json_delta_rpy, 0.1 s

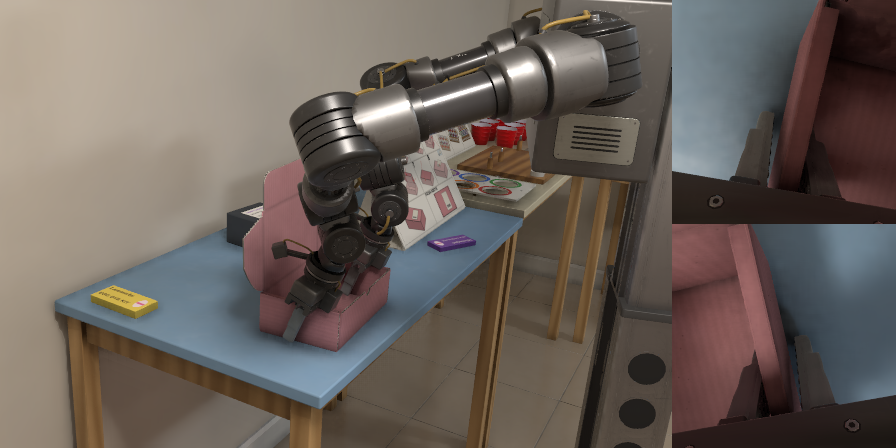R 440 -31 18, 35 -11 -93, -23 -97 3, 19. L 495 196 18, 37 -4 -93, -22 -97 -4, 18. Base. Camera 203 1336 629, 18 -93 -33, -98 -21 5

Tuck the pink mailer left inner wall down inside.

{"right": {"position": {"x": -0.1, "y": -0.1, "z": 2.0}, "rotation": {"roll": -0.1, "pitch": 0.1, "yaw": -0.1}, "grip": 0.22}, "left": {"position": {"x": 0.1, "y": 0.0, "z": 1.9}, "rotation": {"roll": 0.4, "pitch": 0.0, "yaw": 0.2}, "grip": 0.22}}
